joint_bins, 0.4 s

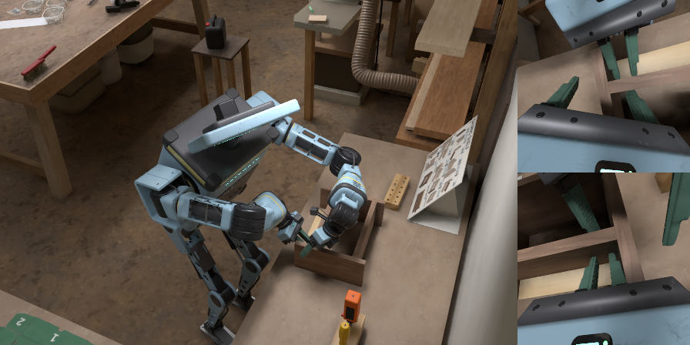R joints 134 -2 -124 125 40 -72 -53, 418 45 867, 65 21 -73, 30 -96 -1, 20. L joints 99 19 -72 87 100 -95 56, 456 17 899, -39 -27 -88, 13 93 -34, 86. Torso joints 399. Base. Camera 1088 -920 2312, -50 54 -68, 77 64 -5

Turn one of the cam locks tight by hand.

128 128 128 126 129 129 127 46 128 128 128 130 128 128 130 195 128 128 128 128
